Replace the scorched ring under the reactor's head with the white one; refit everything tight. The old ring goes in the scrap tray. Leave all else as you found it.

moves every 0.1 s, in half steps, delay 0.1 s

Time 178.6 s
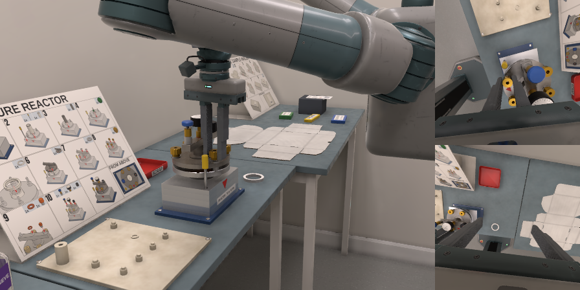C516 R494516565500600500542500591128e564466610 L497573482499600503414498552024e476491399

L503498500502356497500
L503498500502356497500e503482502
L503498500503354495500
L503498500503354495500
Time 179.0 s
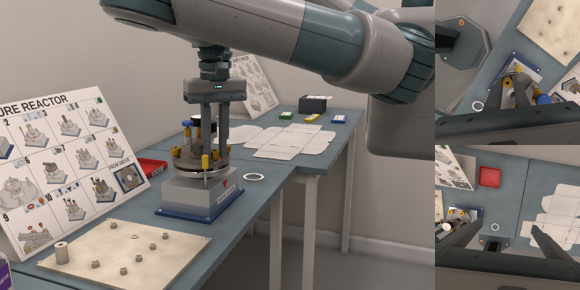C516 R494516565500600500542500591128e564466610 L497573482498600503409499459024e477488400

L503498500503356495500e503486502
L503498500503356495500
L503498500503356495500e506482502
L503498500505354496500
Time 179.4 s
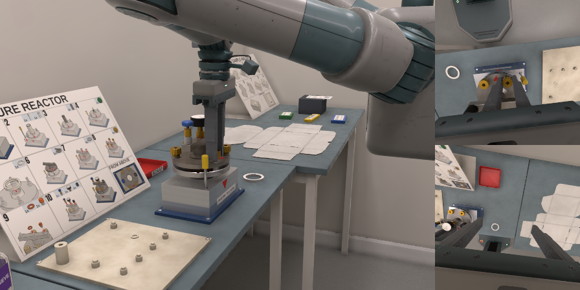C516 R494516565500600500542500591128e564466610 L497573482498600502471501404024e478485401

L503498500505354496500
L503498500505356496500e506486499
L503498500505386496500
L503498500504432498500
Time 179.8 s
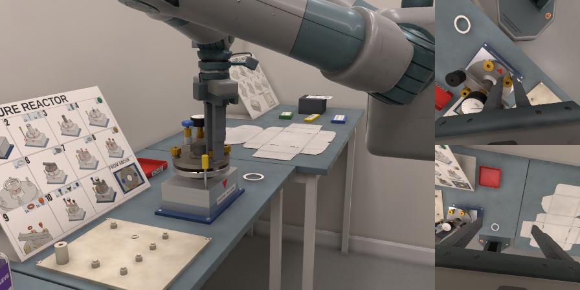C516 R494516565500600500542500591128e564466610 L498573482498600502553502415024e479482401

L503498500502470501500
hold
hold
hold
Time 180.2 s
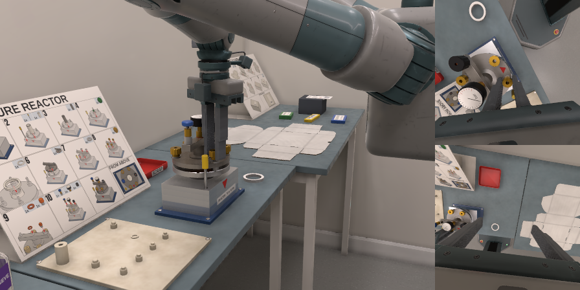C516 R494516565500600500542500591128e564466610 L498573482499600502569503428024e479481401

L503498500500548503510
L503498500499596504505e495514497
L503498500499632504500
L500498500499642504500e495518497
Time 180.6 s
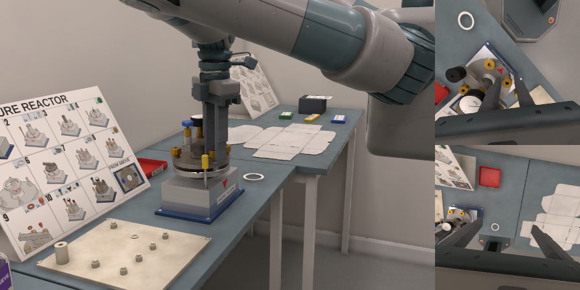C516 R494516565500600500542500591128e564466610 L498573481498600502542503409029e479482401

L500498500498644503500
L500498500498644506500
L502498501498644506500e494518498
L503498500498646506500
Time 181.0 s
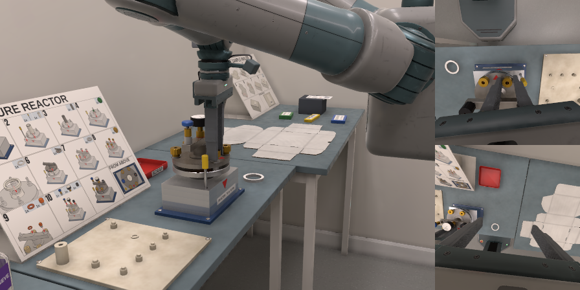C516 R494516565500600500542500591128e564466610 L497572481498600503470502405029e478485400

L503500500497646505500e494514501
L503500500497644505500
L502498501498644503500
L502498501498644503500e496520499
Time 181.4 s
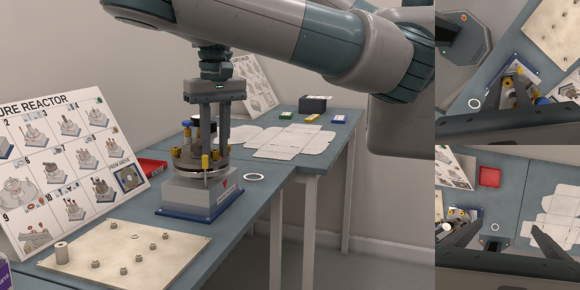C516 R494516565500600500542500591128e564466610 L497573482498600503404499470029e477488400

L503498500497644505500
L503498500497644505500e496512502
L503498500497646505500
L502498501497646505500e496514502
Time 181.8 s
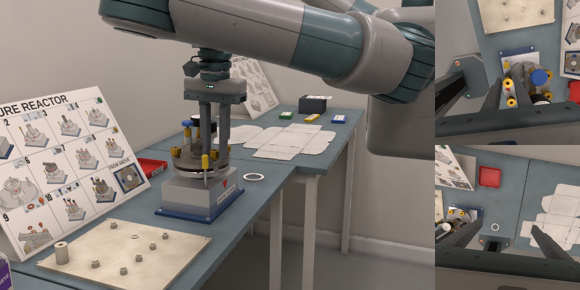C516 R494516565500600500542500591128e564466610 L498573481498600503415497553029e477491399

L502498501497644505500
L503500500497644505500e496514502
L503498500498644503500
L503498500498644503500e497514500
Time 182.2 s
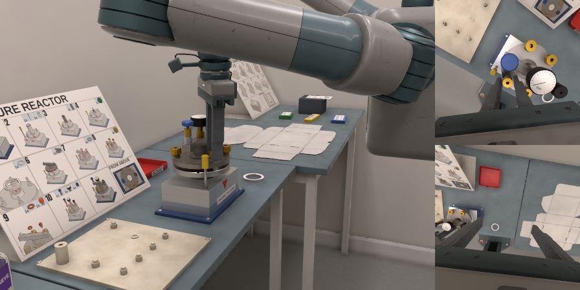C516 R494516565500600500542500591128e564466610 L497573482498600503474497596029e476493399

L503498500498628503500
L503498500499550502500
L502498501500460500471e499496504
L502498501501392498500
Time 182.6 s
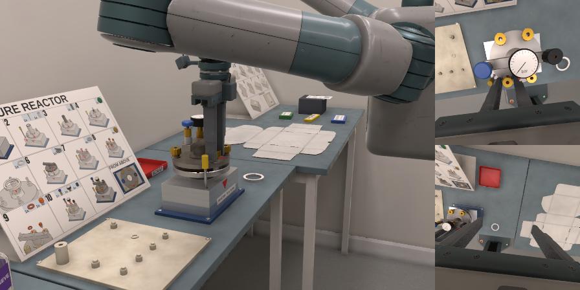C516 R494516565500600500542500591128e564466610 L498572482499600503540498592028e476495399

L502498501502364497500e502486504
L503498500503356495500
L503496500503356495500e504484498
L503494500505356496500
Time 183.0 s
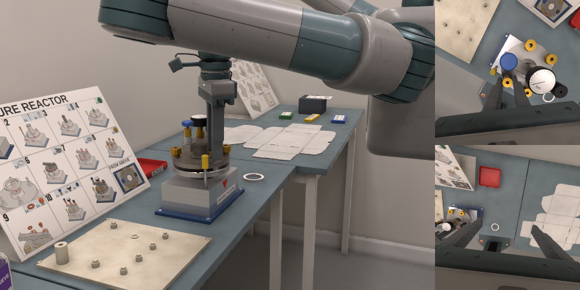C516 R494516565500600500542500591128e564466610 L498572482498600502464497593024e476493400

L503494500505354496500e507480497
L503492500505354496500
L503490500505354496500
L503490500504356498500e505482496
